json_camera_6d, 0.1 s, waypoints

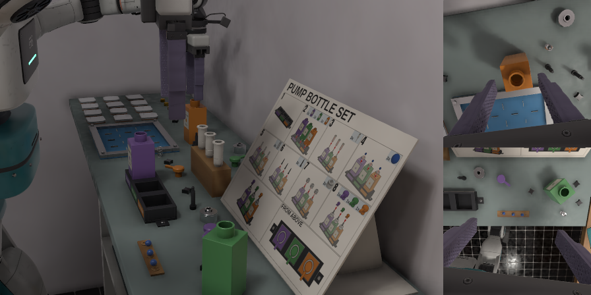R -79 -76 876, -1 94 33, 18 33 -93, 128. L -75 -153 1536, -2 94 33, 32 32 -89, 67. Base. Camera 509, 2 -94 -33
{"right": {"position": [-0.079, -0.076, 0.876], "rotation": [0.983, -0.048, 0.179, 0.184, 0.330, -0.926], "gripper": 0.128}, "left": {"position": [-0.075, -0.153, 1.536], "rotation": [0.948, -0.090, 0.307, 0.319, 0.322, -0.891], "gripper": 0.067}, "base": [0.000, 0.000, 0.000]}

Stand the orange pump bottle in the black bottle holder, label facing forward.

{"right": {"position": [-0.078, -0.076, 0.877], "rotation": [0.983, -0.048, 0.179, 0.184, 0.330, -0.926], "gripper": 0.128}, "left": {"position": [-0.075, -0.136, 1.543], "rotation": [0.945, -0.098, 0.311, 0.326, 0.318, -0.890], "gripper": 0.067}, "base": [0.000, 0.000, 0.000]}
